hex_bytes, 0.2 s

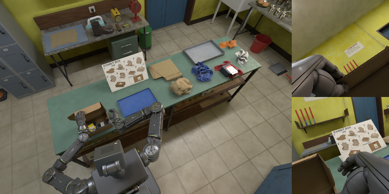R -319 1159 559, -81 52 27, 25 -10 96, 49, tips 13 9 105, 17 70 106, 3 70 105, -11 71 102, -22 69 93. L -512 1116 553, -21 39 90, 16 92 -36, 0, tips 13 -33 104, 18 -45 106, 4 -45 105, -12 -45 103, -23 -43 92. Base. Camera 2177, -1 85 53, 100 1 0

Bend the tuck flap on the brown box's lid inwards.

800800800800800800644800800800800800800800800800800800800800800800800800800800800800F767FD8118048097F17FF8007DF8017FE7E0803800800800800800800
